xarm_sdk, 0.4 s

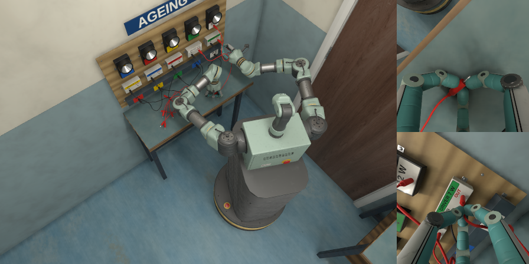R 723 75 1019, 90 44 0, 0 0 -100, 0, tips 0 -3 147, 7 5 148, -7 4 148. L 525 179 798, 0 0 -100, -27 96 0, 11, tips 0 13 131, 14 -7 131, -10 -6 131. Base. Camera -474 415 2298, 45 -5 -89, -18 -98 -3
right.set_servo_cartesian([723.5, 74.5, 1019.0, -89.9, -0.1, -64.1])
right.set_gripper_position(0)
right.move_thumb(0.0, -3.0, 146.7)
right.move_index(7.0, 5.3, 148.0)
right.move_middle(-6.7, 4.3, 148.1)
left.set_servo_cartesian([525.4, 179.2, 798.0, -179.9, -0.1, -164.2])
left.set_gripper_position(63)
left.move_thumb(0.0, 13.2, 130.6)
left.move_index(13.6, -6.8, 130.7)
left.move_middle(-10.1, -5.6, 131.2)
base.move(0.0, 0.0, 0.0)

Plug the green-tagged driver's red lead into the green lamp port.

right.set_servo_cartesian([744.9, 84.7, 1019.1, -89.8, -0.1, -64.1])
right.set_gripper_position(186)
right.move_thumb(0.0, 19.0, 132.3)
right.move_index(-22.7, -12.5, 124.0)
right.move_middle(23.1, -13.5, 123.9)
left.set_servo_cartesian([525.4, 179.8, 797.1, -180.0, -0.1, -164.1])
left.set_gripper_position(0)
left.move_thumb(0.0, 11.3, 130.0)
left.move_index(5.9, -2.5, 126.0)
left.move_middle(-7.1, -5.9, 130.3)
base.move(0.1, 0.1, 0.0)
